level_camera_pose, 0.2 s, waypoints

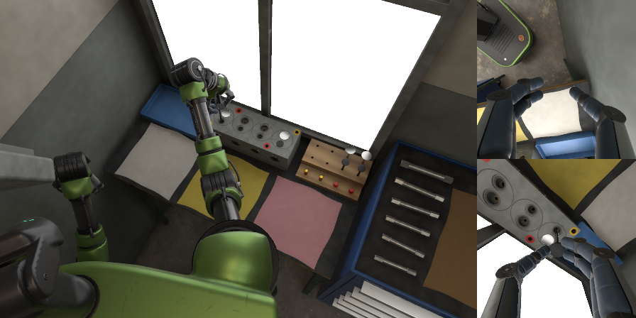R -142 1042 711, -3 100 5, -94 -1 -34, 17, tips 0 -18 145, 12 15 146, -12 17 147. L -561 1084 462, 0 100 0, -69 0 72, 40, tips 0 29 146, 12 -28 147, -12 -28 147. Base. Camera 1247, -6 90 44, 100 7 0
R464761428497600505406499466017t500500500i500500500m500500500 L360771366500600500431500572040t500500500i500500500m500500500 B500500500

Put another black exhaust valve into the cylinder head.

R464762428497600505406499466002t500508498i500495498m500491497
